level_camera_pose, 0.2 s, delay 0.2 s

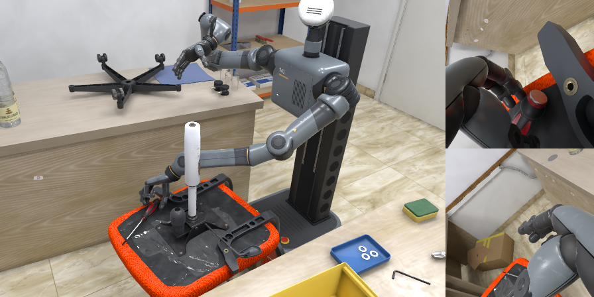R -105 475 1298, -2 42 -91, -95 27 15, 96, tips 17 -13 122, 29 106 124, 6 107 125, -18 107 121. L -239 944 1071, -19 86 -48, 93 -1 -38, 48, tips 17 -14 123, 26 -79 125, 6 -80 125, -13 -40 67. Camera 1584, 2 54 84, 100 -3 0
R474619574498542409405527515096t500500500i500500500m500500500r500500500 L440736518481586452593499462048t500500500i500500500m500500500r500500500

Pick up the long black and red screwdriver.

L440737518481586452592499462039t500494500i500504500m500505500
